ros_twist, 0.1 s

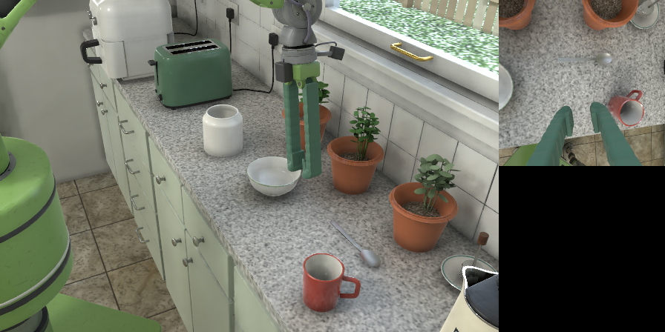R 339 -616 217, -14 -14 -98, -63 -75 20, 30. Camera -518 -779 768, 80 26 -54, 32 -95 1

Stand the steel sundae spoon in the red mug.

twist: {linear: {x: 0.069, y: -0.066, z: -0.082}, angular: {x: -0.13, y: -0.15, z: -1.49}}
gripper: {position: 0.030}
